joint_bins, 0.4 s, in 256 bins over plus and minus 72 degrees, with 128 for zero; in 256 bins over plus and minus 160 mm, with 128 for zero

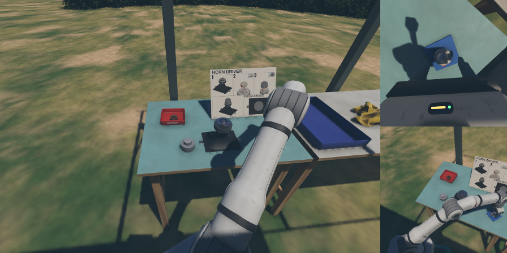R joints 63 53 62 0 65 14, 373 -620 62, -1 0 -100, -97 -23 1, 69. Torso joints 427. Camera -2 109 668, 67 -37 -65, -48 -88 0

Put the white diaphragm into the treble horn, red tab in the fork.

128 131 130 128 123 128 160 128
